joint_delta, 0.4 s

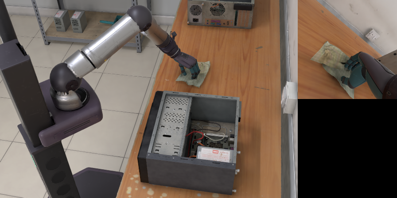R joints -1 70 25 75 90 -56 -55, 673 63 17, 6 -7 -100, 64 -76 9, 30, tips 15 21 124, 21 67 125, 4 67 125, -13 67 122, -28 69 109. Torso joints 692. Camera -205 -1105 1252, 35 63 -69, 84 -53 -7

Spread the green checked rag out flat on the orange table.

R512506506486512508474527t500481499i500511500m500511500r500510500l500511500
